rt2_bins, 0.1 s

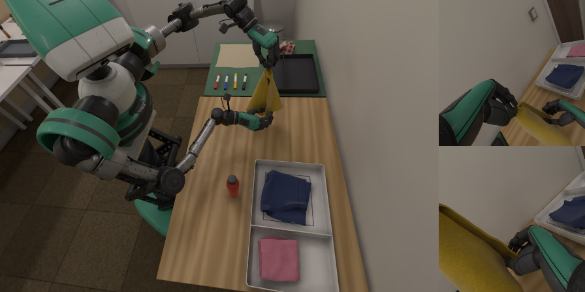R 565 175 164, 67 70 -24, 73 -69 0, 13, tips 15 34 124, 21 61 124, 4 63 125, -13 61 122, -27 63 109. L 544 214 368, 17 -9 -98, -86 47 -19, 0, tips 15 -43 123, 21 -57 125, 3 -56 125, -13 -51 121, -28 -53 109. Base. Camera 530 -492 876, -17 55 -82, 98 15 -10

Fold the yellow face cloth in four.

0 128 128 128 128 128 128 224 128 128 128 128 128 128 128 128 128 128 127 128 128 127 128 128 128 128 128 128 128 254 128 128 128 128 128 128 128 128 128 128 128 128 128 128 128 128 128 128
